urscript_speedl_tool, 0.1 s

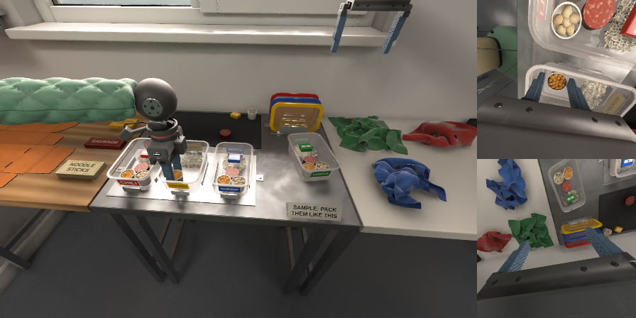R 296 130 544, 0 100 0, -100 0 8, 110. L -177 405 383, -1 100 -9, 9 9 99, 44. Head 5 42. Camera 1268, 0 68 74, 100 0 0

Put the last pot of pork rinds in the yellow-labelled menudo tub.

speedl(in_tool([-0.005, 0.001, 0.003, 0.00, 0.00, 0.00]), a=5) # right
rq_move(0) # right
speedl(in_tool([0.001, -0.009, -0.010, 0.72, 0.07, -0.03]), a=5) # left
rq_move(152) # left
set_head([0.00, 0.00])
